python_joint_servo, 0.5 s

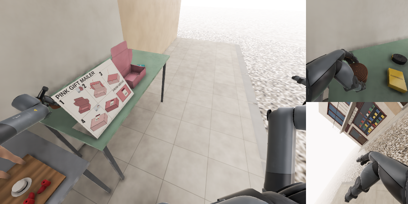R joints -14 18 43 128 -20 -51 128, 346 -681 366, 89 -45 -2, -45 -89 -3, 96, tips 17 -13 122, 29 106 123, 6 107 125, -18 107 121. L joints 59 56 -79 52 51 -23 103, 796 448 88, 45 -35 -82, -63 -78 -2, 64, tips 16 -7 124, 27 -87 125, 6 -89 124, -13 -41 58. Torso joints 637. Base. Camera 129 -19 615, 70 -17 -70, -24 -97 0
right.servo_j([-0.244, 0.316, 0.758, 2.235, -0.353, -0.899, 2.226])
right.gripper.move(0.096)
right.move_thumb(0.017, -0.013, 0.122)
right.move_index(0.029, 0.106, 0.123)
right.move_middle(0.006, 0.107, 0.125)
right.move_ring(-0.018, 0.107, 0.121)
left.servo_j([1.022, 0.975, -1.375, 0.913, 0.884, -0.407, 1.801])
left.gripper.move(0.064)
left.move_thumb(0.016, -0.007, 0.124)
left.move_index(0.027, -0.087, 0.125)
left.move_middle(0.006, -0.089, 0.124)
left.move_ring(-0.013, -0.041, 0.058)
torso.move(0.637)
base.move(0.000, 0.000, 0.000)

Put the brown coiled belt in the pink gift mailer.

right.servo_j([-0.244, 0.317, 0.757, 2.233, -0.353, -0.898, 2.226])
left.servo_j([0.995, 1.222, -1.294, 1.298, 0.788, -0.553, 1.918])
left.gripper.move(0.049)
left.move_thumb(0.018, -0.027, 0.122)
left.move_index(0.026, -0.078, 0.125)
left.move_middle(0.006, -0.078, 0.123)
